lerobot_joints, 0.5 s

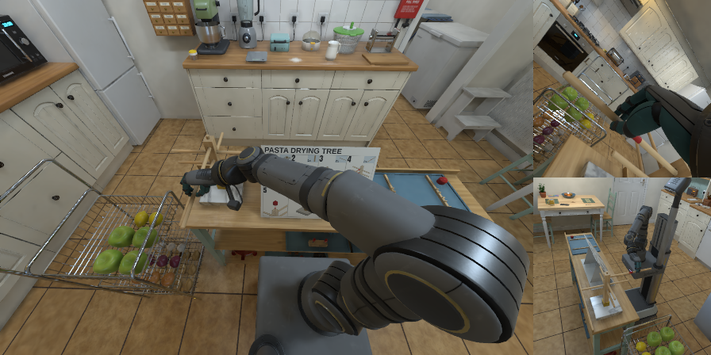R joints -44 -8 -3 124 77 38 -98, 284 370 273, 5 42 -91, 8 90 42, 7, tips 13 29 104, 18 47 105, 3 49 105. Torso joints 481. Base. Camera 15 161 687, 62 2 -78, 3 -100 0
{"j1.pos": -44.4, "j2.pos": -7.7, "j3.pos": -2.7, "j4.pos": 123.8, "j5.pos": 76.6, "j6.pos": 37.8, "j7.pos": -98.0, "grip.pos": 8, "thumb_x.pos": 12.5, "thumb_y.pos": 29.2, "thumb_z.pos": 104.5, "index_x.pos": 18.4, "index_y.pos": 47.5, "index_z.pos": 105.4, "middle_x.pos": 3.4, "middle_y.pos": 49.5, "middle_z.pos": 104.8, "t1.pos": 480.8, "forward.pos": 0.0, "left.pos": 0.0, "turn_left.pos": 0.0}

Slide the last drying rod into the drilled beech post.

{"j1.pos": -42.1, "j2.pos": -1.3, "j3.pos": -4.8, "j4.pos": 116.5, "j5.pos": 73.4, "j6.pos": 41.7, "j7.pos": -97.1, "grip.pos": 0, "thumb_x.pos": 13.9, "thumb_y.pos": 43.1, "thumb_z.pos": 99.5, "index_x.pos": 17.3, "index_y.pos": 37.3, "index_z.pos": 101.4, "middle_x.pos": 3.6, "middle_y.pos": 44.8, "middle_z.pos": 102.5, "t1.pos": 480.8, "forward.pos": 0.0, "left.pos": -0.2, "turn_left.pos": 0.0}
